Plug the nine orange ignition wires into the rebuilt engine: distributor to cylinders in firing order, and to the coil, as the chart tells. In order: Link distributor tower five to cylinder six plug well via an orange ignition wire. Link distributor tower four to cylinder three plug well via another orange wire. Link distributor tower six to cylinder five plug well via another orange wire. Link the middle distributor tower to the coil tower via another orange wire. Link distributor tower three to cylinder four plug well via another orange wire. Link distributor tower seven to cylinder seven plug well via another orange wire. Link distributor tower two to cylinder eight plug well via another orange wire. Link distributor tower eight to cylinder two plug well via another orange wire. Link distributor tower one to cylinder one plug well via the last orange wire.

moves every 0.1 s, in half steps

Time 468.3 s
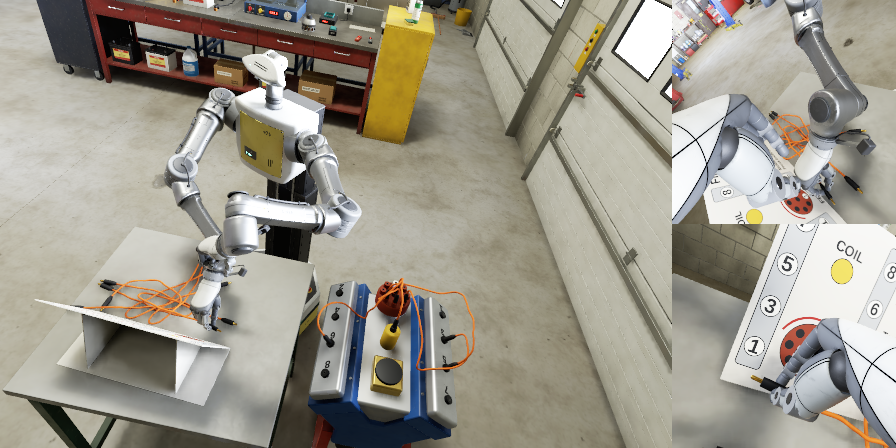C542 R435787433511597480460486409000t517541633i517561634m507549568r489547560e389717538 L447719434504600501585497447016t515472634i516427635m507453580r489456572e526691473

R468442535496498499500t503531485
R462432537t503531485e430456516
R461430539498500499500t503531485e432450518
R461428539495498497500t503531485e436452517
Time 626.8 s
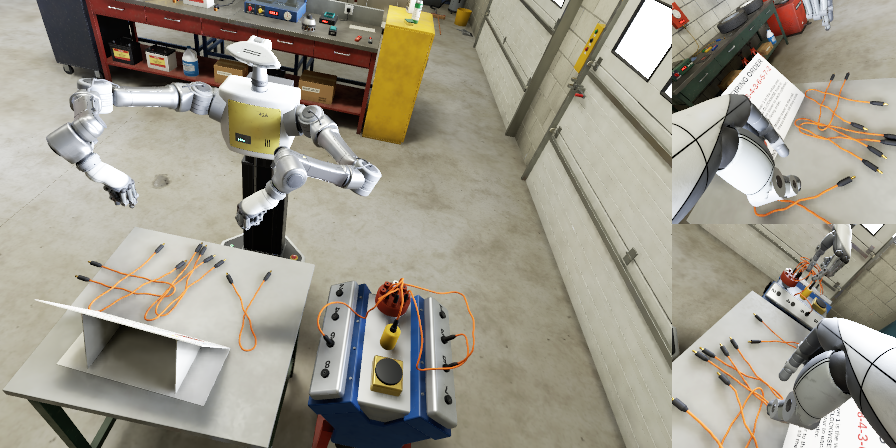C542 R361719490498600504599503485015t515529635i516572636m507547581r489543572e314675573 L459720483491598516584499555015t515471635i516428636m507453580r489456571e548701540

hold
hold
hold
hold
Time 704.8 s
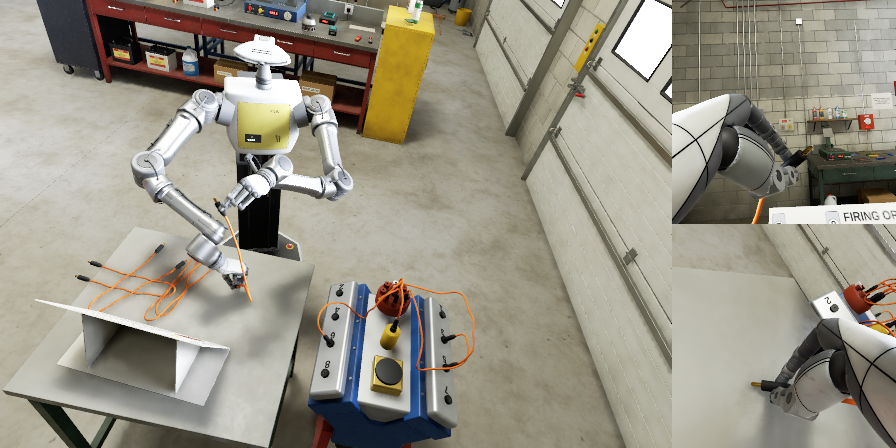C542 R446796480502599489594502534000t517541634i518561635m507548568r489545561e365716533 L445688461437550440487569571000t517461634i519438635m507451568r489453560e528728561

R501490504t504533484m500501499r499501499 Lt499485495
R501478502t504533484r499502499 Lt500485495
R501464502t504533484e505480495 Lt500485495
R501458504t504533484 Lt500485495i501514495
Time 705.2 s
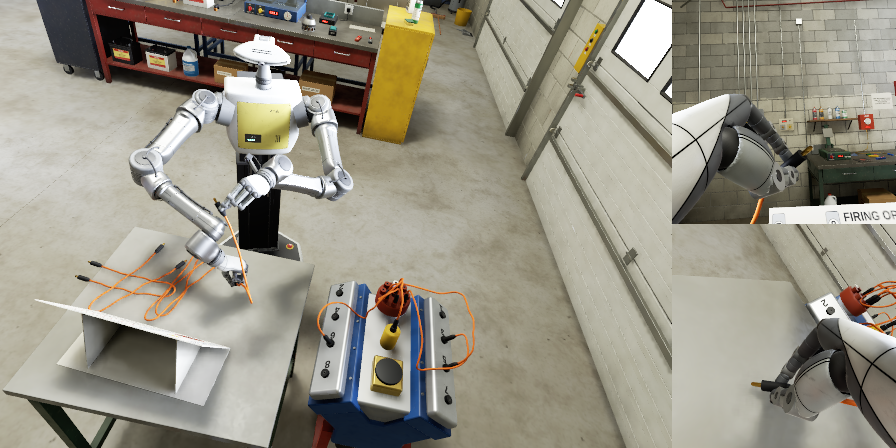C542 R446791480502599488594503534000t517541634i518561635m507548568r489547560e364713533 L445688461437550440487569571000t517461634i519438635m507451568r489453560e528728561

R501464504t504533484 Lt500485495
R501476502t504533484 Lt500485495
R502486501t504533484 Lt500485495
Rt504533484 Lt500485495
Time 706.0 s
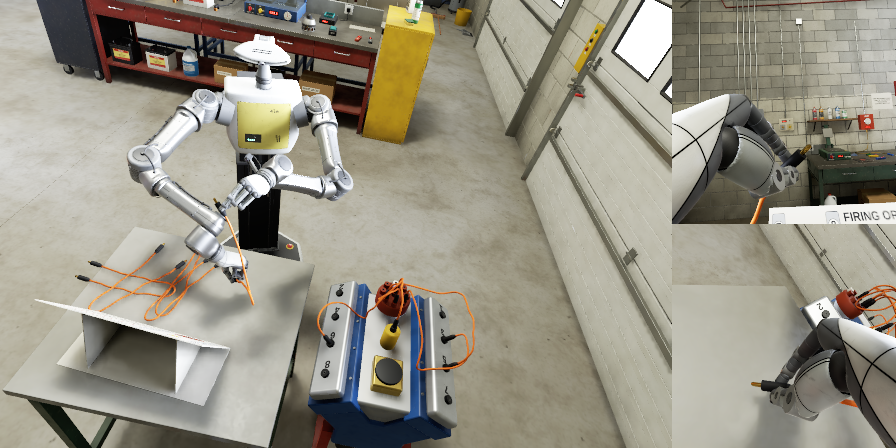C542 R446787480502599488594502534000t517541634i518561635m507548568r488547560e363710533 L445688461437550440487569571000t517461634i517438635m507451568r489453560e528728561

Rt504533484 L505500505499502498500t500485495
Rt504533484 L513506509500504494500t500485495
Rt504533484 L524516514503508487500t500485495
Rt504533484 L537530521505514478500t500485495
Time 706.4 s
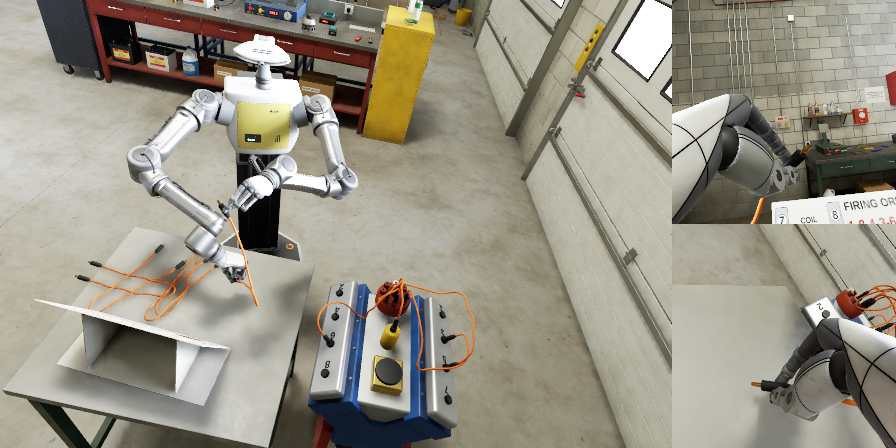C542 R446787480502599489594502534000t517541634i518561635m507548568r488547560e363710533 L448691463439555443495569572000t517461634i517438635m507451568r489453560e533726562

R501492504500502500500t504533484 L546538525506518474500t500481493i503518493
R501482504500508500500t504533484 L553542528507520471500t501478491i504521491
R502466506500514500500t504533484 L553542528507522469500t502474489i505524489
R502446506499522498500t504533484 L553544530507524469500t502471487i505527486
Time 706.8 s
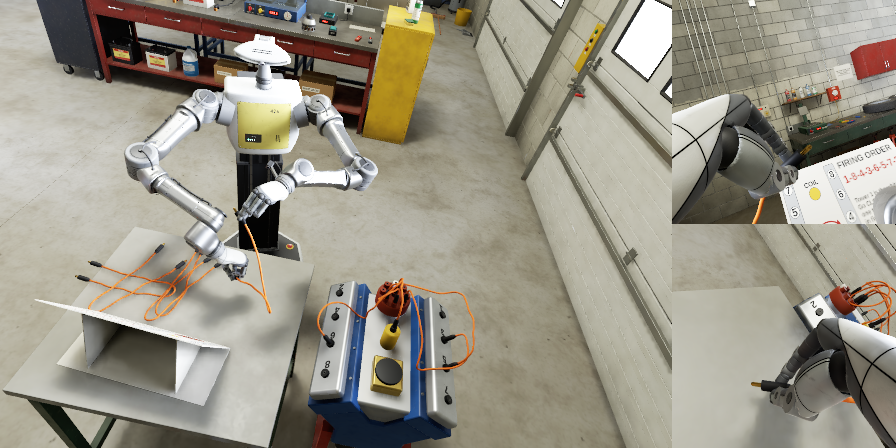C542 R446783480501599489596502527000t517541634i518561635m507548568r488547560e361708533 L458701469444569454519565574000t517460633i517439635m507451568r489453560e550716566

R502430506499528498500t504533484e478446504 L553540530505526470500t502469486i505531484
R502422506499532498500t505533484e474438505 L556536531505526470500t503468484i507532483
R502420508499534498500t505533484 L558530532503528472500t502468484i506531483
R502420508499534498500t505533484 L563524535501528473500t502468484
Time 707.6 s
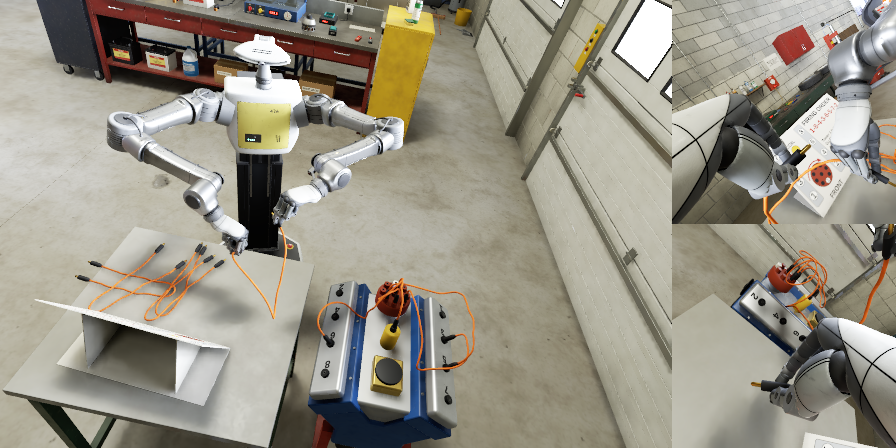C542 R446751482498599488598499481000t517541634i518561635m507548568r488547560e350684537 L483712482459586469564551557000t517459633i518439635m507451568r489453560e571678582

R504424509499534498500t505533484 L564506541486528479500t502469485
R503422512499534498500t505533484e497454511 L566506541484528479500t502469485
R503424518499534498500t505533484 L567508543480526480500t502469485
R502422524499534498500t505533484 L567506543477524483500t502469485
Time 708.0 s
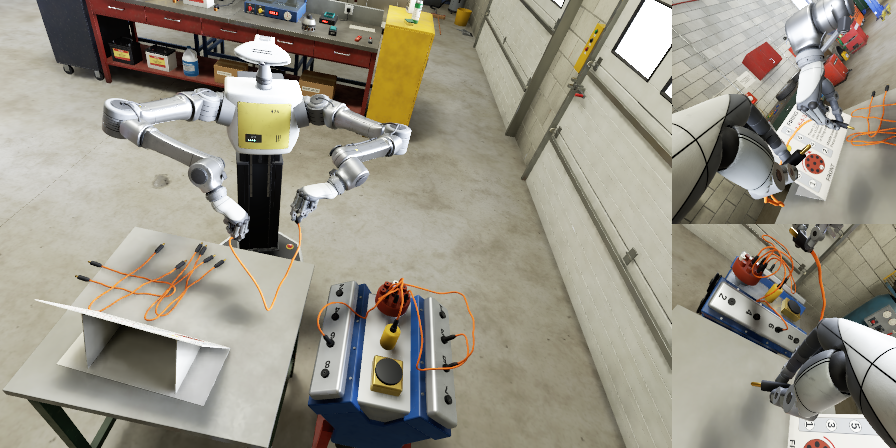C542 R447736485496599488590498457000t517541634i518561635m507548568r488547560e348674541 L497714490465587464580547537000t517459633i518439635m507451568r489453560e579686590

R504426530499534498500t505533484 L567508543475522484500t502469485e535534540
R504426530499534498500t505533484 L566508541476522486500t502469485e531530539
R505436528499530498500t505533484 L566510541474520486500t502469485e533532547
R503454520500522500500t505533484 L568512540472518487500t502469485e532532550
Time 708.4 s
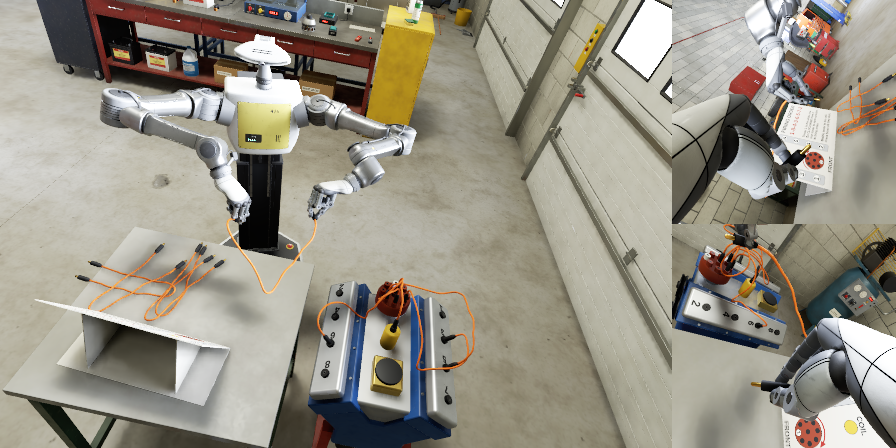C542 R448721490495599489578497438000t517541634i518561635m507548568r488547560e347667543 L511715498468582453589543516000t517459633i518439635m507451568r489453560e587692600

R501468512500514500500t505533484e509482502 L570510540469516485500t502469485
R498488509t505533484 L569514542469514485500t502469485
Rt505533484 L566506541468512488500t502469485
Rt505533484 L564514541470512487500t502469485
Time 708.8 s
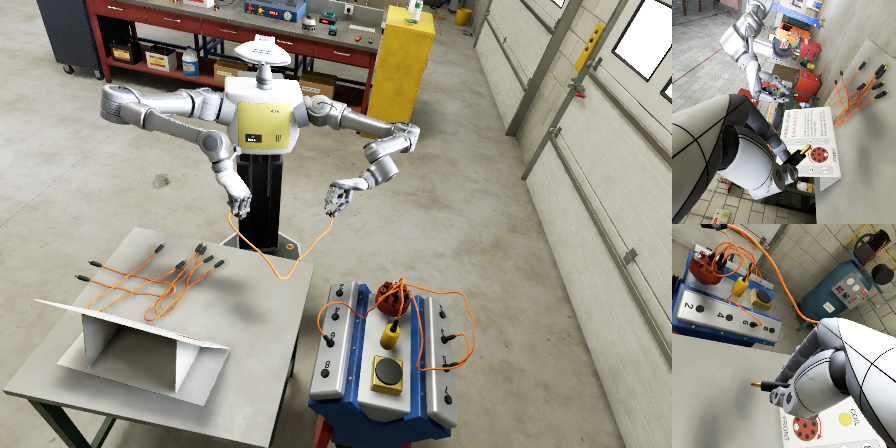C542 R448719491495599489576497435000t517541634i518561635m507548568r488547560e347664544 L525718506471572438593536498000t517459633i518439635m507451568r489453560e594696614

Rt505533484 L559510534472510489500t502469485
Rt505533484 L544508526479506491500t502469485i506532483
Rt505533484 L527504518486504493500t502469485
Rt505533484 Lt502469485i506531483
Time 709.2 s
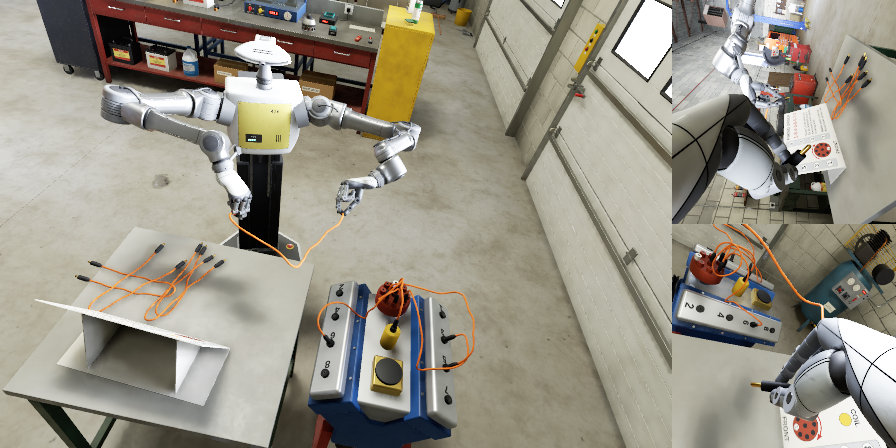C542 R448719491495599489576497435000t517541634i518561635m507548568r488547560e347665544 L533719511472565429595529489000t517459633i518439635m507451568r489453560e597700623

Rt505533484 Lt501477490i504524489m500500499r500500499
Rt505533484 Lt500485495i503516494
Rt505533484 Lt499487496i502514495
R499496502t505533484 Lt499487495
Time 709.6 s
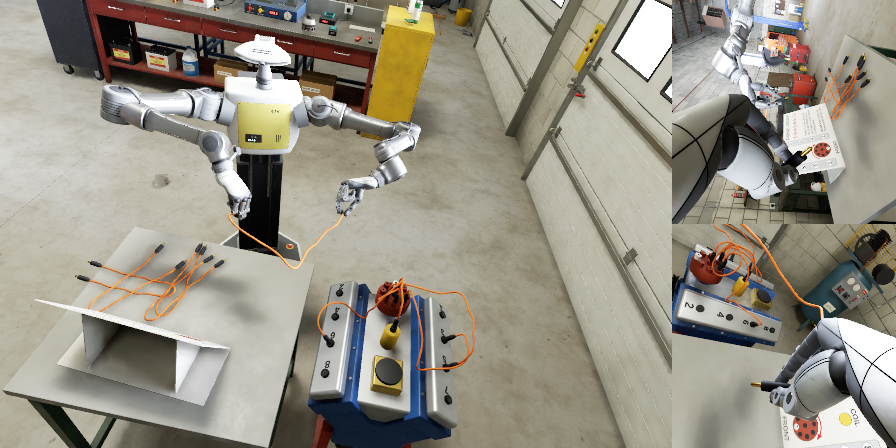C542 R448719491495599489576497435000t517541634i518561635m507548568r488547560e347665544 L533719511472565429595529489000t517461634i518439635m508451567r489453560e597700624

Rt505533484 Lt500486495
Rt505533484 L497498503t500485495m499500501
Rt505533484 Lt500485495
Rt505533484 L496498501t500485495
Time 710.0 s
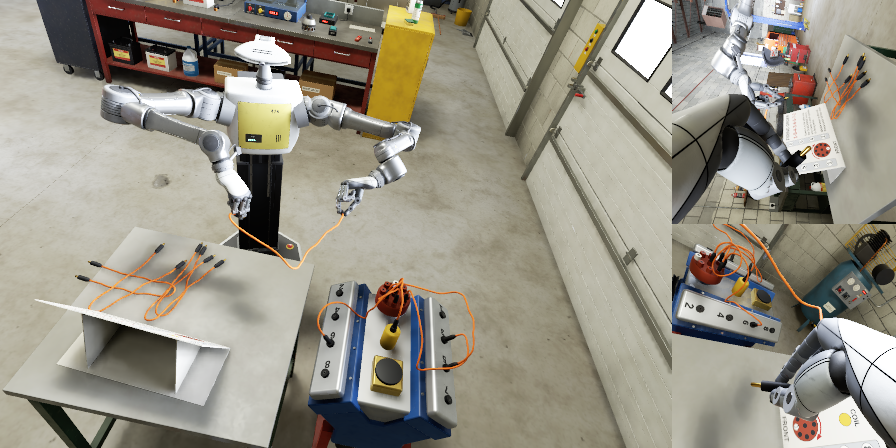C542 R448719491495599489576497435000t517541634i518561635m507548568r488547560e347664544 L533719511472565429595529489000t517462634i518439635m507451567r489453560e597700624

Rt506533484 Lt500485495
Rt506533484 Lt500485495
Rt506533484 Lt500485495
Rt506533484 Lt500485495
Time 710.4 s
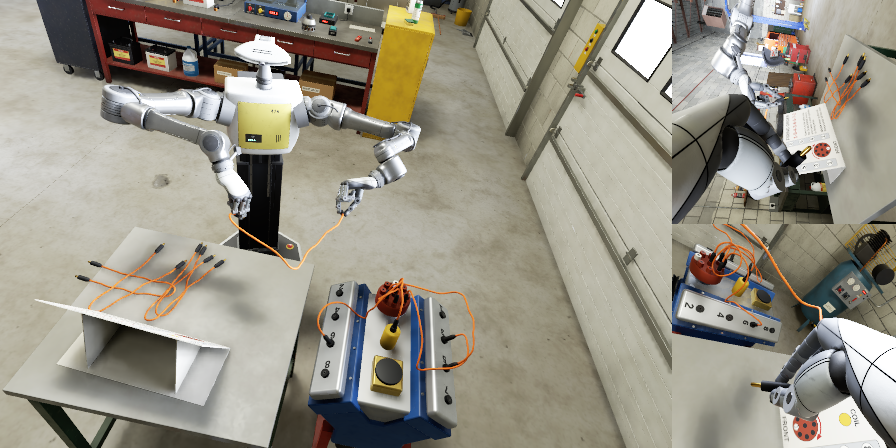C542 R448719491495599489576497435000t517541634i518561635m507548568r488547560e347664544 L533719511472565429595529489000t517462634i518439635m507451568r489453560e597700623

Rt506533484 Lt500485495r500500501
Rt506533484 Lt500484495
Rt506533484 Lt500484495
Rt506533484 Lt500484495
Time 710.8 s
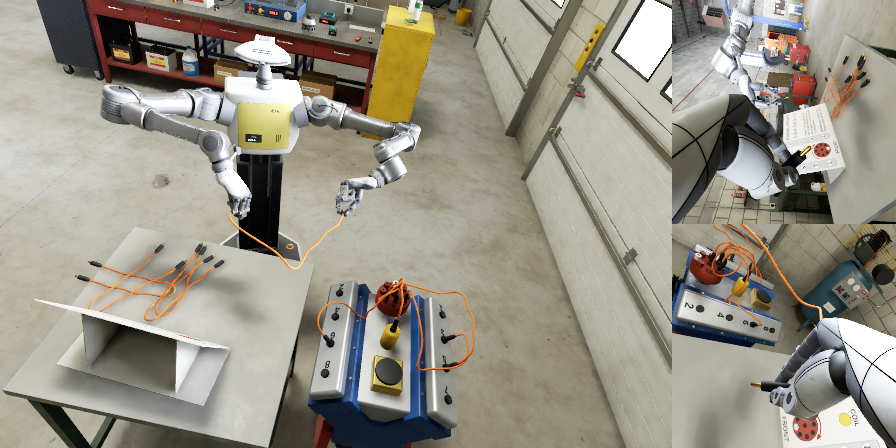C542 R448719491495599489576497435000t517541634i518561635m507548568r488547560e347664544 L533719511472565429595529489000t517461634i518439635m507451568r489453560e597700623

Rt506533484 Lt500485494
Lt500485494
Lt500485494
Lt500485495
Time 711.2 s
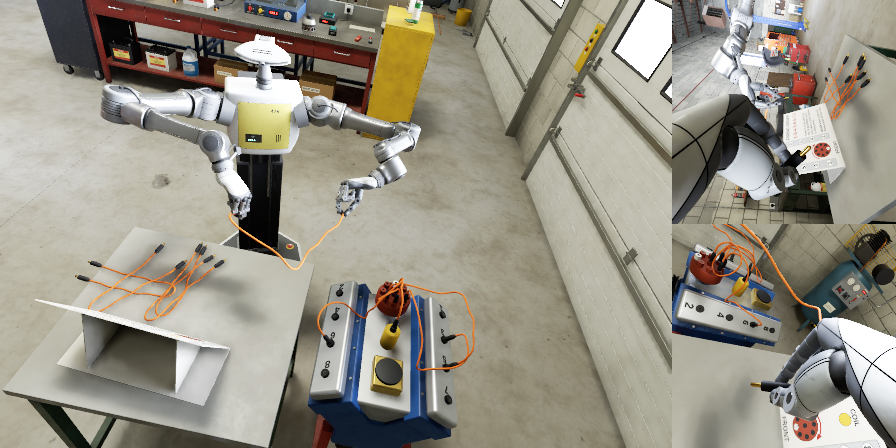C542 R448719491495599489576497435000t517541634i518561635m507548568r488547560e347664544 L533719511472565429595529489000t517461634i518439635m507451568r489453560e597700623

Lt500485495
Lt500485495
Lt500485495
Lt500485495
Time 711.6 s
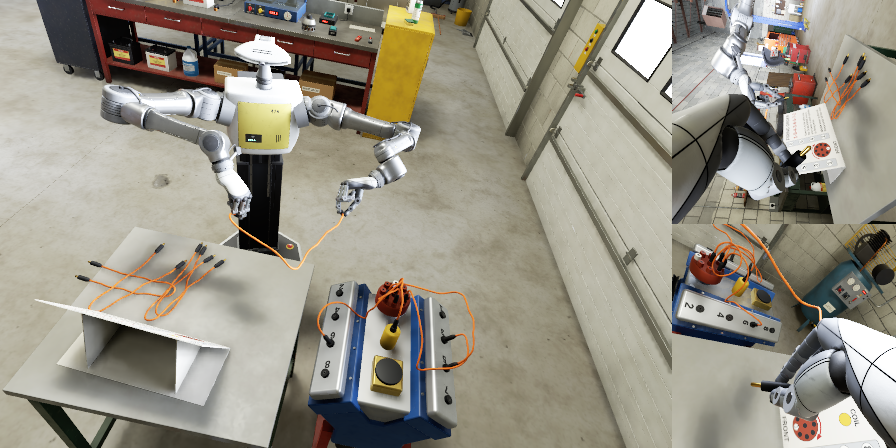C542 R448719491495599489576497435000t517541634i518561635m507548568r488547560e347664544 L533719511472565429595529489000t517462634i518439635m507451568r489453560e597700623

Lt500485495
Lt500485495
Lt500485495
Lt500485495
Lt500485495
Lt500485495
Lt500485495
Lt500485495
Lt500485495
Lt500485495
Lt500485495
Lt500485495
Lt500485495
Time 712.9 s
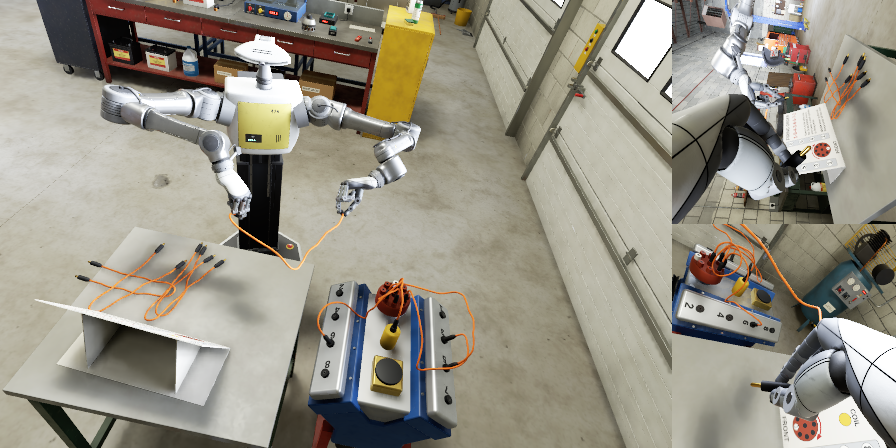C542 R448719491495599489576497435000t517541634i518561635m507548568r488547560e347664544 L533719511472565429595529489000t517462634i518439635m507451568r489453560e597700623

Lt500485495
Lt500485495
Lt500485495
Lt500485495
Lt500485495
Lt500485495
Lt500485495
Lt501485495
Lt501485495
Lt501485495
Lt501485495
Lt501485495
Lt501485495
Lt501485495
Lt501485495
Lt501485495
Lt501485495
Lt501485495
Lt501485495
Lt501485495
Lt501485495
Lt501485495
Lt501485495
Lt501485495
Lt501485495
Lt501485495
Lt501485495
Lt501485495
Lt501485495
Lt501485495
Lt501485495
Lt501485495
Lt501485495
Lt501485495
Lt501485495
Lt501485495
Lt501485495
Lt501485495
Lt501485495
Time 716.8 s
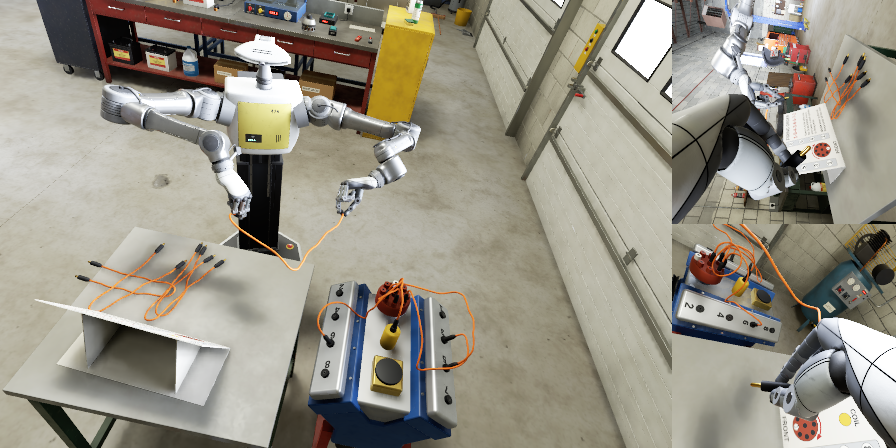C542 R448719491495599489576497435000t517541634i518561635m507548568r488547560e347664544 L533719511472565429595529489000t517462634i518439635m507451568r489453560e597700623

Lt501485495
Rt508533483i506468483 Lt501485495
Lt501485495
Lt501485495
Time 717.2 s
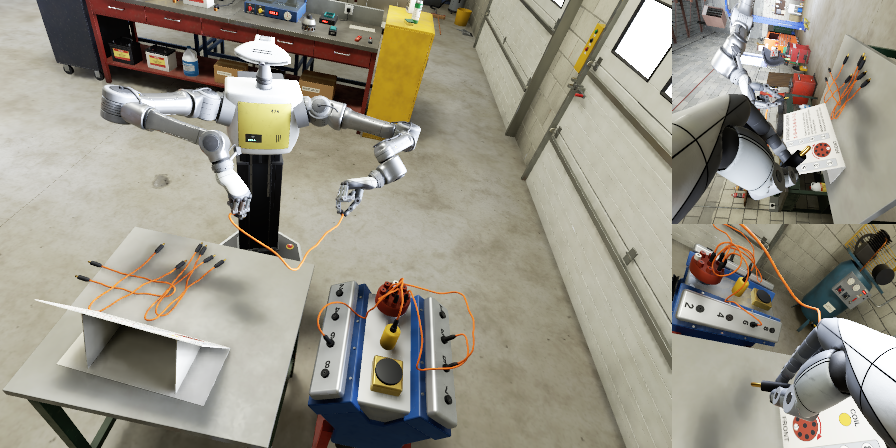C542 R448719491495599489576497435000t517541634i517561635m507548568r488547560e347664544 L533719511472565429595529489000t517462634i518439635m507451568r489453560e597700623

Lt501485495
Lt501485495
Lt501485495
Lt501485495
Lt501485495
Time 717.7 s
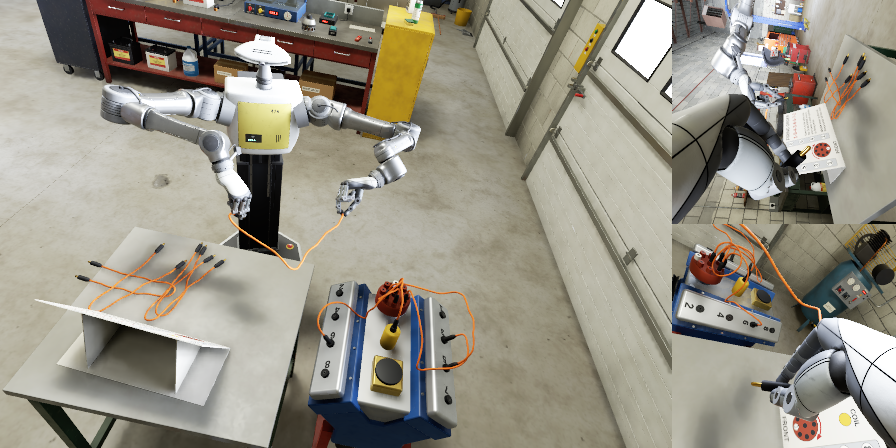C542 R448719491495599489576497435000t517541633i517561635m507548568r488547560e347664544 L533719511472565429595529489000t517462634i518439635m507451568r489453560e597700623

Lt501485495
Lt501485495
Lt501485495
Lt501485495
Lt501485495
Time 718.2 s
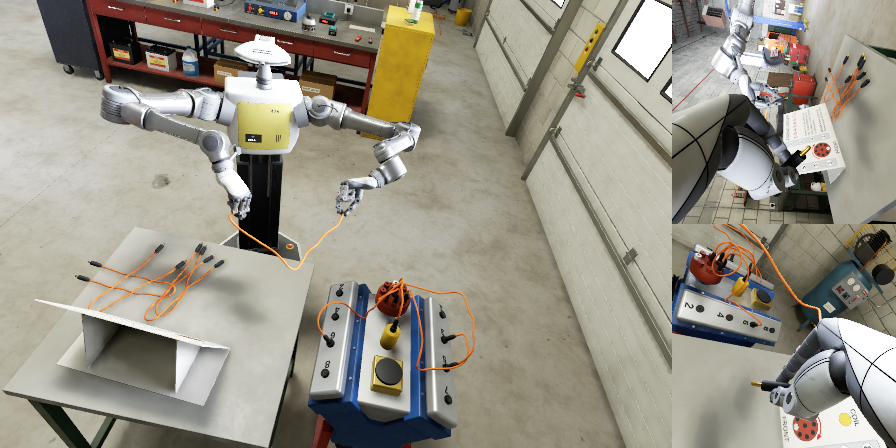C542 R448719491495599489576497435000t517541633i517561635m507548568r488547560e347664544 L533719511472565429595529489000t517462634i518439635m507451568r489453560e597700623

Lt501485495
Lt501485495
Lt501485495
Lt501485495
Lt501485495
Lt501485495
Lt501485495
Lt501485495
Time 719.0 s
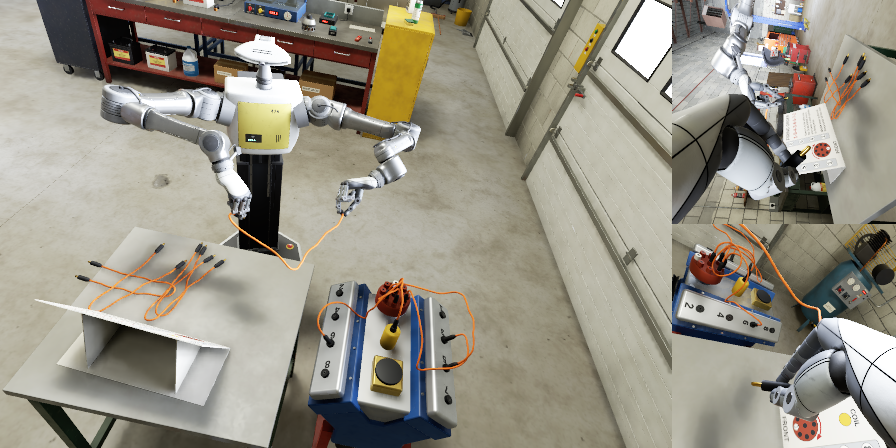C542 R448719491495599489576497435000t517541633i517562635m507548568r488547560e347664544 L533719511472565429595529489000t517462634i518439635m507451568r489453560e597700623

Lt501485495
Lt501485495
Lt501485495
Lt501485495
Lt501485495
Lt501485495
Lt501485495
Lt501485495
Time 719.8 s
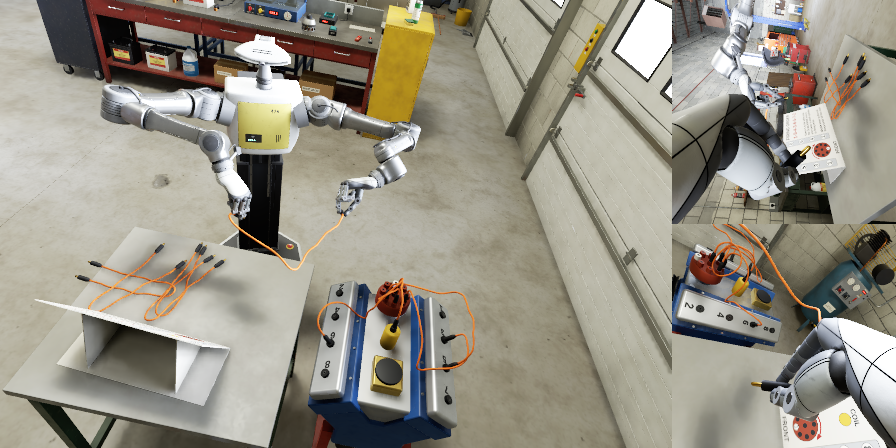C542 R448719491495599489576497435000t517541633i517562635m507548568r488547560e347664544 L533719511472565429595529489000t517462634i518439635m507451568r489453560e597700623

Lt502485495
hold
Rt507532484i507467482
hold
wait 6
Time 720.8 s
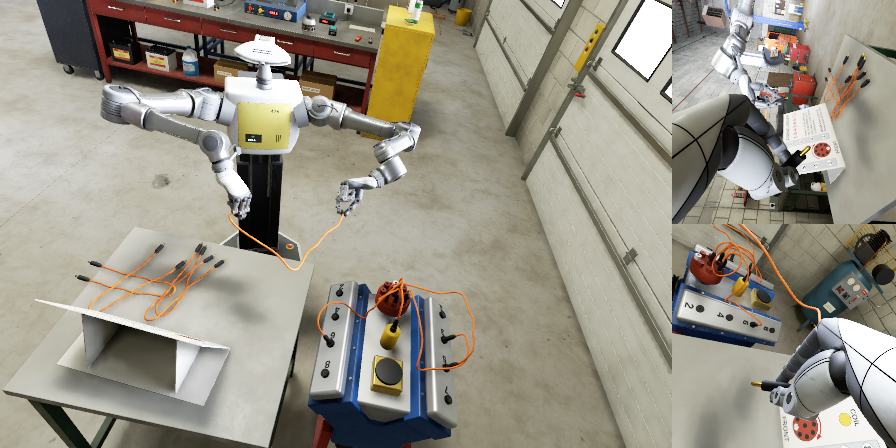C542 R448719491495599489576497435000t517541633i517562635m507548568r488547560e347664544 L533719511472565429595529489000t517462634i518439635m507451568r489453560e597700623

hold
hold
hold
hold
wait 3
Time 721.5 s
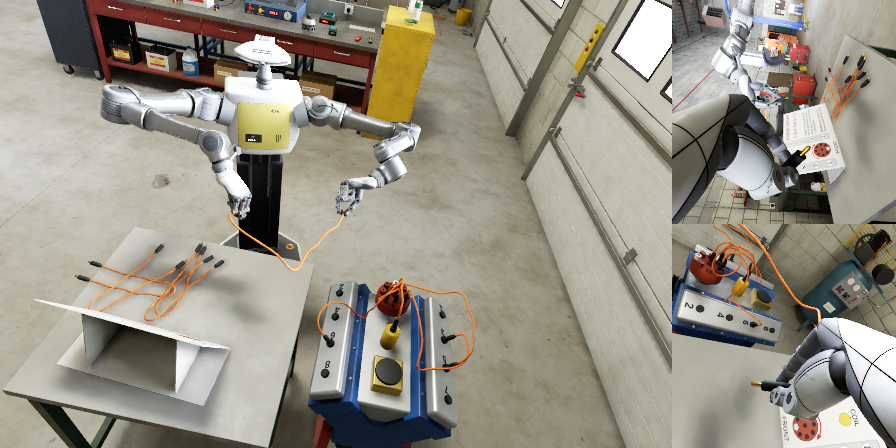C542 R448719491495599489576497435000t517541633i517562635m507548568r488547560e347664544 L533719511472565429595529489000t517462634i518439635m507451568r489453560e597700623

hold
hold
hold
hold
hold
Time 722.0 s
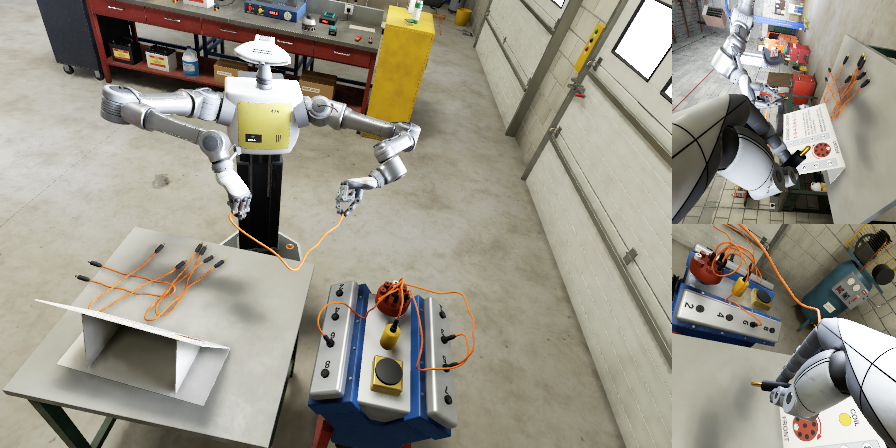C542 R448719491495599489576497435000t517541633i517562635m507548568r488547560e347664544 L533719511472565429595529489000t517462634i518439635m507451568r489453560e597700623

hold
hold
hold
hold
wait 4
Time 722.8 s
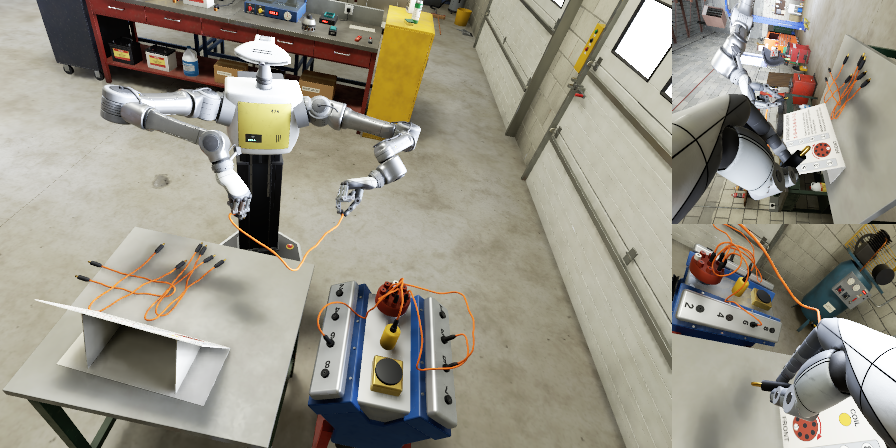C542 R448719491495599489576497435000t517541633i517562635m507548568r488547560e347664544 L533719511472565429595529489000t517462634i518439635m507451568r489453560e597700623

hold
hold
hold
hold
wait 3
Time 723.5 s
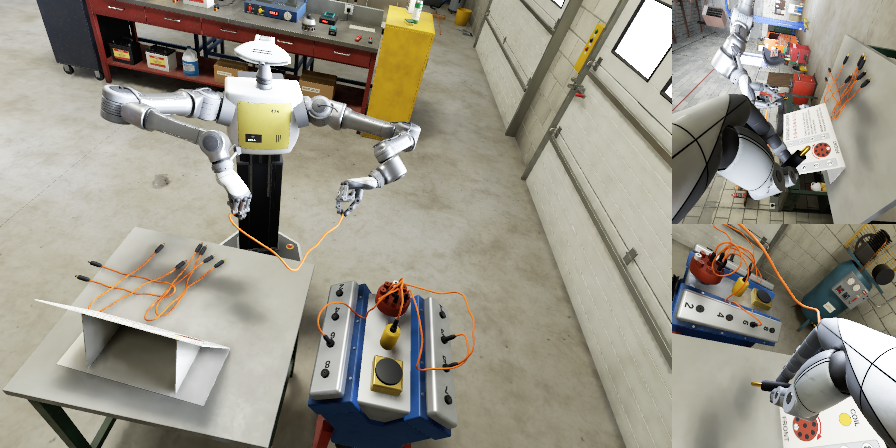C542 R448719491495599489576497435000t517541633i517562635m507548568r488547560e347664544 L533719511472565429595529489000t517462634i518439635m507451568r489453560e597700623

hold
hold
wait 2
Rt506532485i507466482
hold
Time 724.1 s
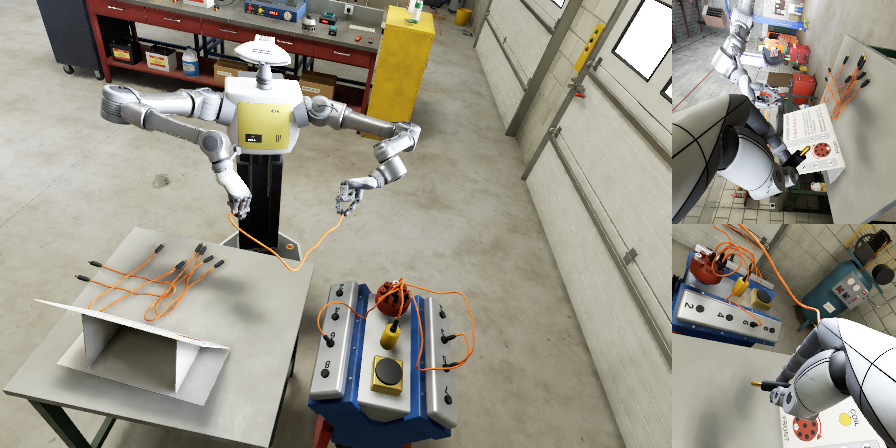C542 R448719491495599489576497435000t517541633i517562635m507548568r488547560e347664544 L533719511472565429595529489000t517462634i518439635m507451568r489453560e597700623

hold
hold
hold
hold
hold
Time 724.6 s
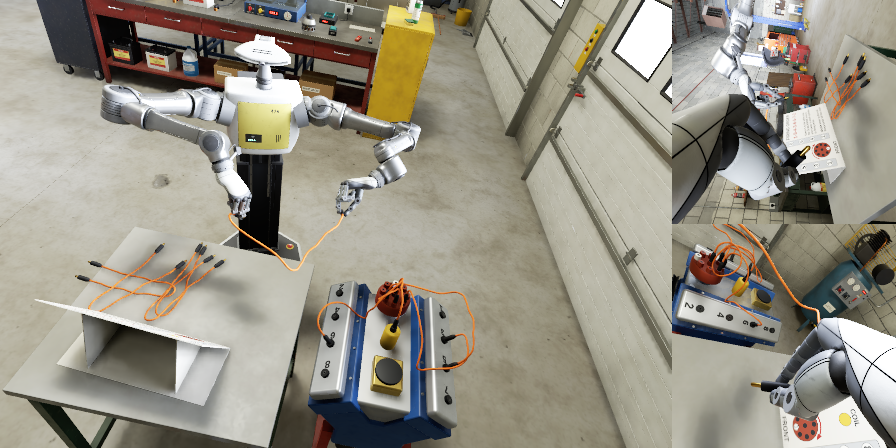C542 R448719491495599489576497435000t517541634i517561635m507548568r488547560e347664544 L533719511472565429595529489000t517462634i518439635m507451568r489453560e597700623

hold
hold
hold
hold
hold
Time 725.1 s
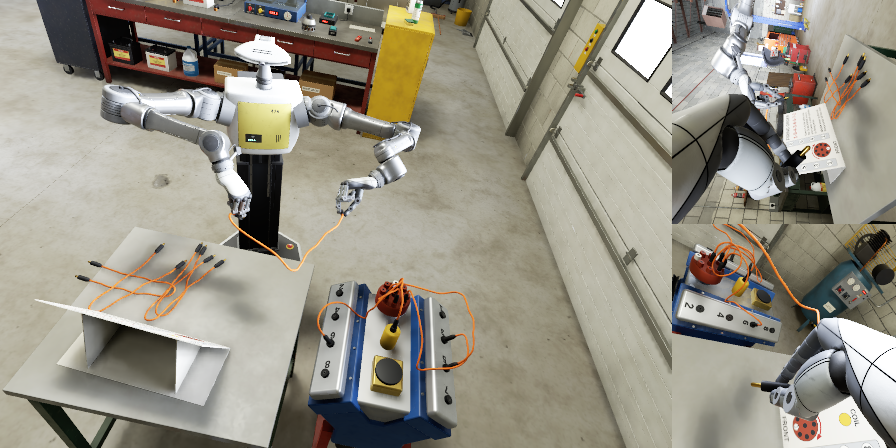C542 R448719491495599489576497435000t517541634i517561635m507548568r488547560e347664544 L533719511472565429595529489000t517462634i518439635m507451568r489453560e597700623

hold
hold
hold
hold
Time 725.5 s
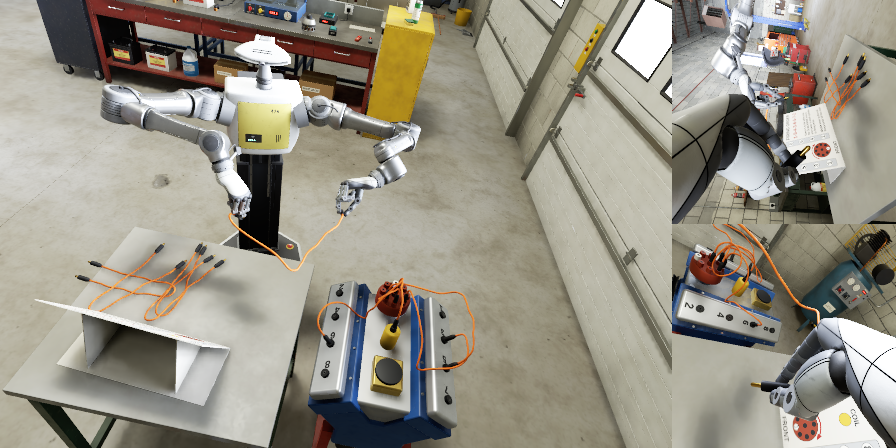C542 R448719491495599489576497435000t517541634i517561635m507548568r488547560e347664544 L533719511472565429595529489000t517462634i518439635m507451568r489453560e597700623

hold
hold
hold
hold
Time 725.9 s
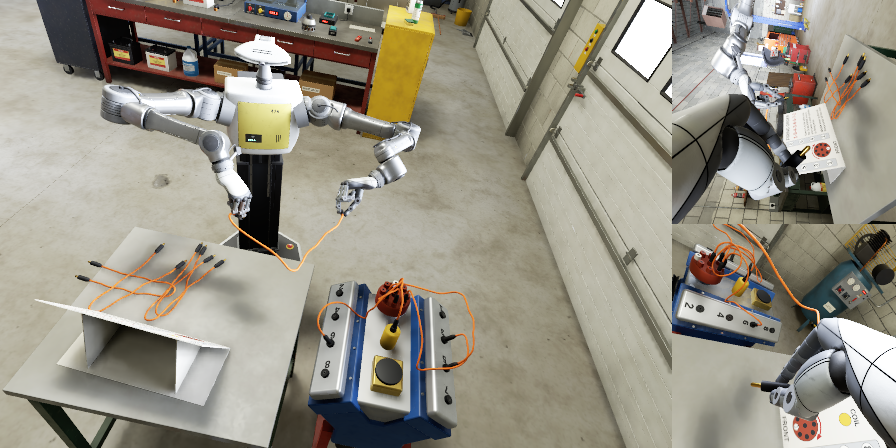C542 R448719491495599489576497435000t517541634i517561635m507548568r488547560e347664544 L533719511472565429595529489000t517462634i518439635m507451568r489453560e597700623

hold
hold
hold
hold
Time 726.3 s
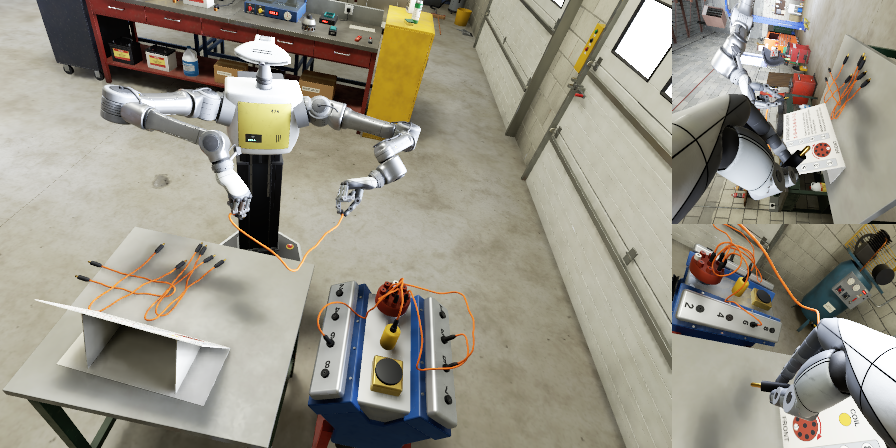C542 R448719491495599489576497435000t517541634i517561635m507548568r488547560e347664544 L533719511472565429595529489000t517462634i518439635m507451568r489453560e597700623

hold
hold
hold
hold
hold
